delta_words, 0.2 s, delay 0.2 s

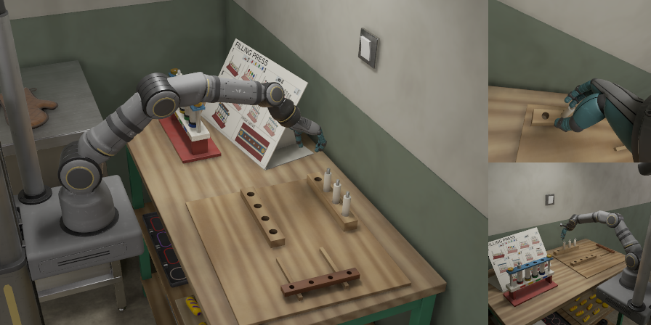R 182 918 1525, 6 96 27, 97 0 -24, 34, tips 13 16 105, 18 63 106, 3 62 105. Base. Camera 1085, 0 54 84, 100 0 0

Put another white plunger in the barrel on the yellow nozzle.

R right 53 down 43 near 37 tipnear 1 open 1t500500500i500501500m500500500 B500500500
